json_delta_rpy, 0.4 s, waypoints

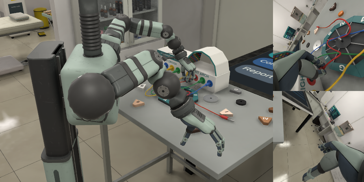R 376 -302 201, 0 0 -100, 95 -30 0, 81, tips 13 -10 103, 18 89 104, 3 90 105, -11 90 102. L 447 451 51, 4 8 -100, -71 70 3, 7, tips 11 -24 105, 21 -41 105, 5 -47 105, -8 -36 47. Base. Camera 223 -993 718, -2 89 -45, 100 1 -3

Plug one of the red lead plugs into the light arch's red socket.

{"right": {"position": {"x": 0.7, "y": 0.0, "z": -0.3}}, "left": {"position": {"x": 8.3, "y": 4.4, "z": -0.3}, "rotation": {"roll": 1.2, "pitch": -1.1, "yaw": 2.6}, "grip": 0.00, "thumb": {"thumb_x": 2.6, "thumb_y": -15.2, "thumb_z": -4.3}, "index": {"index_x": -2.6, "index_y": 5.3, "index_z": -2.1}, "middle": {"middle_x": -0.3, "middle_y": 5.9, "middle_z": -2.6}, "ring": {"ring_x": 0.0, "ring_y": 0.0, "ring_z": 0.2}}}
